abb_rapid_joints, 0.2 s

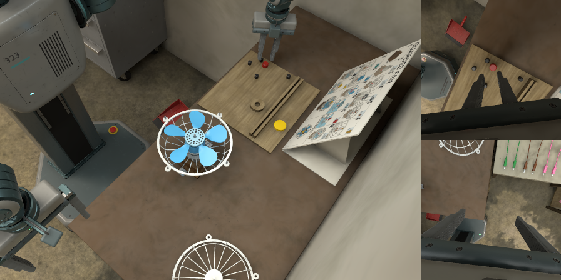R joints 105 52 -82 116 -72 104 -113, 507 -267 238, 0 0 -100, 0 -100 0, 128. L joints 103 83 -103 103 92 -89 -34, 483 576 74, 0 -1 -100, 80 60 -1, 32. Torso joints 633. Base. Camera 841 -210 952, -29 40 -87, 78 63 3
T_ROB_R: MoveAbsJ [105.1,51.7,-81.6,116.1,-72.3,103.7,-112.8], vmax, fine, tool0;
T_ROB_R: g_MoveTo 128.0;
T_ROB_L: MoveAbsJ [102.7,83.2,-103.0,103.2,91.8,-88.9,-33.6], vmax, fine, tool0;
T_ROB_L: g_MoveTo 31.9;
Set_torso [632.5];
Set_base [0.0,0.0,0.0];

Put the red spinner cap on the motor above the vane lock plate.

T_ROB_L: MoveAbsJ [102.0,83.6,-103.0,101.3,91.2,-88.8,-32.5], vmax, fine, tool0;
Set_base [0.1,0.0,0.0];
